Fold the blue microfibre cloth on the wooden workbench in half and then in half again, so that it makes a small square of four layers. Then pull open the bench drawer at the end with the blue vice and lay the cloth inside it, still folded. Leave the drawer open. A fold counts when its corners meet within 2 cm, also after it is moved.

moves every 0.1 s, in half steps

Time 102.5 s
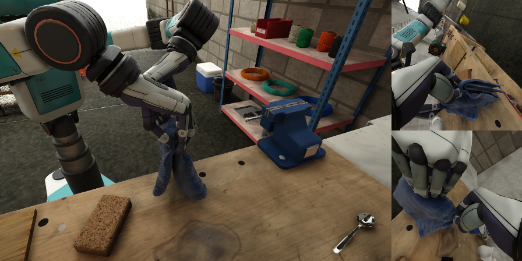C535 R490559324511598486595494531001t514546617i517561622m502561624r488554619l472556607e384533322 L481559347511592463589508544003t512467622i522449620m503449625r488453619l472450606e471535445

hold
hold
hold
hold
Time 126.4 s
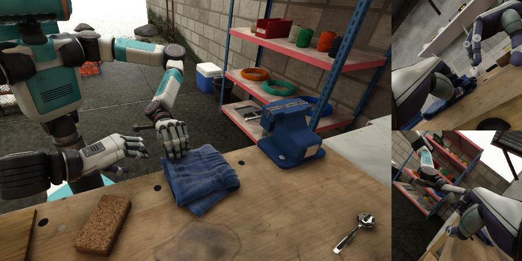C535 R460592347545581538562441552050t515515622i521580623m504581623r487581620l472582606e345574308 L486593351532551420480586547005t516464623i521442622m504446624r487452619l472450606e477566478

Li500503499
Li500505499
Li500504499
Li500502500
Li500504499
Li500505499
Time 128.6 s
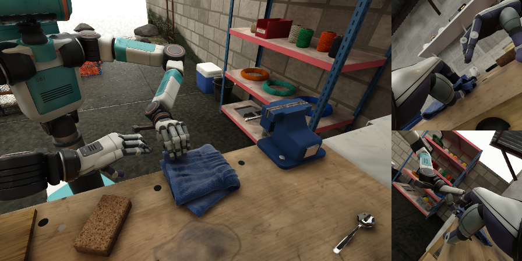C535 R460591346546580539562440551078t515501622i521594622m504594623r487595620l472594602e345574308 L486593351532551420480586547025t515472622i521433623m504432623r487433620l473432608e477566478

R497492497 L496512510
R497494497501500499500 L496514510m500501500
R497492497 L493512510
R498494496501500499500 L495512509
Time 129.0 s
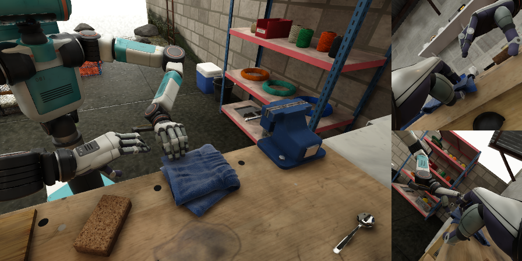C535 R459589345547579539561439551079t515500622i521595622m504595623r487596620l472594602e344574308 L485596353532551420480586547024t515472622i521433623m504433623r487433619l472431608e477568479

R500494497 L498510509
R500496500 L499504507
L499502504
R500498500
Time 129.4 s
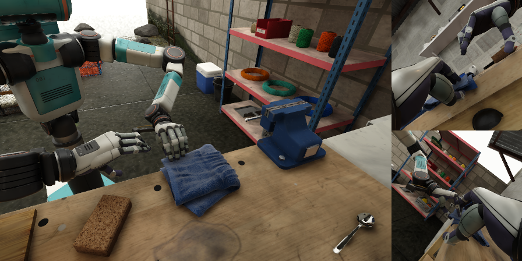C535 R460589345547579540561439550079t515500622i521595622m504595623r487596620l472594602e344574308 L485598354532551420480586547024t515472622i521433623m504433623r487433619l472431608e476569480

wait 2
L499498499
Rt500501500r500501500l500502499 Lt500499500i500501500r500499500l500498500
R504496496497500500500t500504500i500496501m500496500r500497500 Lt500495500i500507499m500504500r500503500l500500499
R516490488493502505500t500508500i500493501m500493500r500494500l500500501e517478496 Lt500494500i500508499m500505500r500504500l500501500
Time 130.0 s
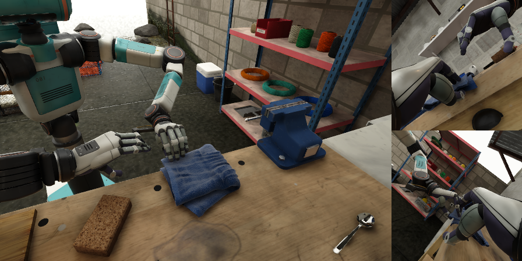C535 R460589345547579539561439551078t515501622i521594622m504594623r487596620l472596601e345574308 L485598354532551420480586547022t515471622i521435623m504433623r487433619l472430608e477569480

R534482477488508511500t500510500i500490501m500490500r500490500l500497502e537460495 L499500501t500494500i500507499m500505500l500502500
R553474465480512517500t500510500i500489501m500489500r500489500l500496502e555448499 L497500503t500495500i500505499m500505500r500504500l500505500
R567472458474514520500t500508500i500493500m500495500r500490500l500494502e572438503 Lt500495500i500505499m500505500r500504500l500503500
R573472458473516521500i500495500m500495500r500496500l500493503e581434511 Li500505499m500505500r500504500
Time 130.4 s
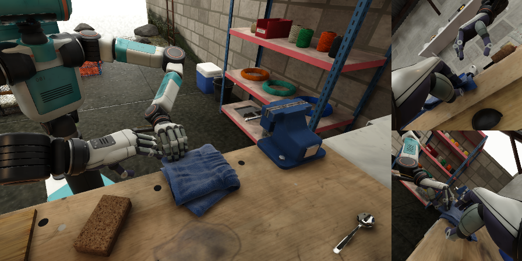C535 R471584337539589524571454553055t515512622i521582623m504583623r487584620l472592603e356563308 L484598354532551420480586547008t515464622i521443622m504440623r487438619l472434608e476569481

R570478464474516520500t500499500m500499500r500497500l500491503e580442518 L497496503t500495500i500504499m500505500r500504500l500504500
R565486470475514515500t500512498i499490500m500494499l500493502e573452523 L497496500t500495500i500504499m500505500r500504500l500506500
R561498474478512515500t499496500i500499500m500499500l500503499 L498498496t500495500i500504499m500505500r500504500l500506500
R560500479479512514500t500499500i500501500l500503499 Lt500494499m500505500r500504500l500506499
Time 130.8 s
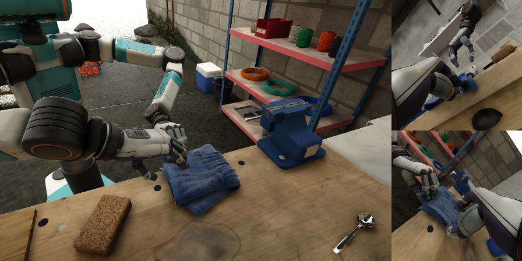C535 R486582329528596504582474552043t515519622i521575623m504579622r487581620l472584606e374552313 L484597354532551420480586547001t515461623i521446621m504446623r487443619l472439608e476569481

R560502481479512514500t500496500l500498501 Lt500493499i500505499m500505500r500504500l500507499
R560504484479512514500 Lt500497499m500506500r500504500
R552504487484510512500 Lr500504500l500502500
R541504491486506509500 Lt501487495i499505499m500505498r500506500l500502500
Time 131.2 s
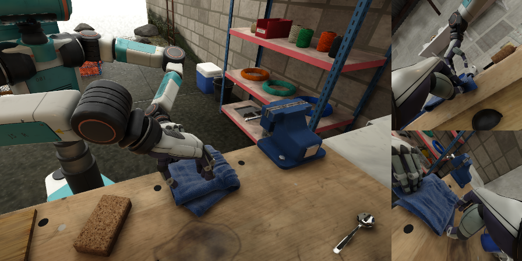C535 R498583324517598488588490547049t515515622i521579623m504580623r487581620l472582606e390547323 L484597354532551420480586547000t515463624i522448620m504449624r487448619l472446607e476569480

R524504495490504505500 Lt504471486i498512495m501508495l500505499
R508502500 Lt506458475i498519491m501512492
Lt507457473i498521490m501513492
hold
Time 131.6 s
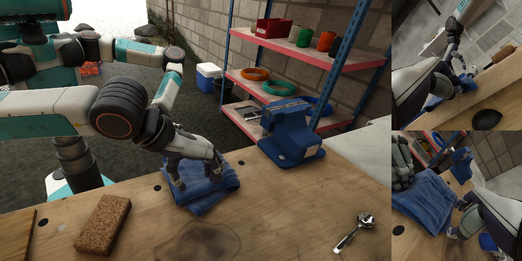C535 R501583323514598484589494546049t515515622i521580623m504580623r487581620l472582606e394546327 L484597354532551420480586547000t515460623i520447620m505448624r487452619l472450606e476569481

hold
hold
hold
Lm499515492
hold
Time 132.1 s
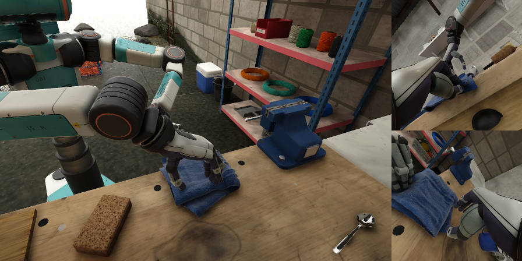C535 R501583323515598484589494546049t515515622i521580623m504580623r487581620l472582606e394546327 L484597354532551420480586547000t516460623i522447621m506448624r487453619l472450606e476569481

L497498500
hold
L497498500i497522489
R501500501
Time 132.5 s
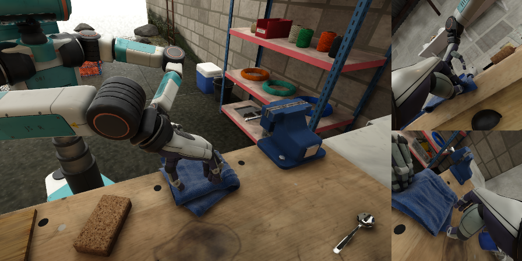C535 R501583323515598484589494545049t515515622i521580623m504580623r487581620l472582606e394546327 L484597354532551420480586547000t516460623i522447621m505450623r487453619l472450606e476569480

R501498501
hold
L500498500
R499506501
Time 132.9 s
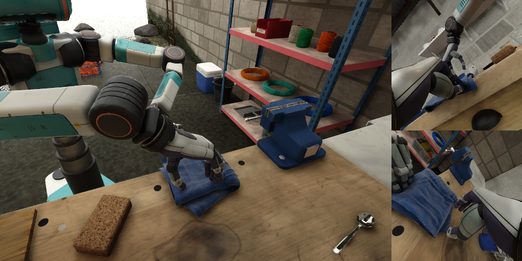C535 R501583324515598484589494546049t515515622i521580623m504580623r487581620l472582606e394546327 L484597354532551420480586547000t515459623i522447621m505450623r487453619l472450606e476569480

R496520504
R495532506e491508492
R496538504
R499534504
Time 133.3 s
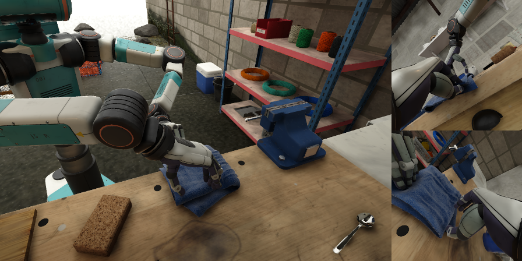C535 R501589324515598484589494545049t515515622i521580623m504580623r487581620l472582606e393548326 L484597354532551420480586547000t515459623i522447621m505450623r487453619l472450606e477569480

R497532503
R499522501
hold
hold
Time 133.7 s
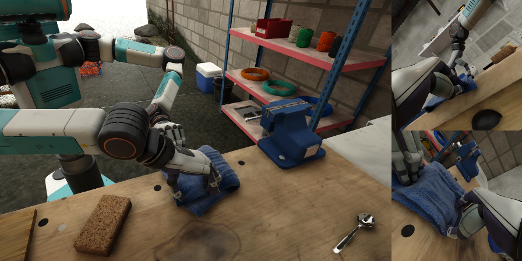C535 R501594325515598484589494546049t515515622i521580623m504580623r487581620l472582606e393551325 L484597354532551420480586547000t515459623i522447621m505450623r487453619l472450606e477569480

hold
R499502499i500501500
R500504500t499499501
R500506500
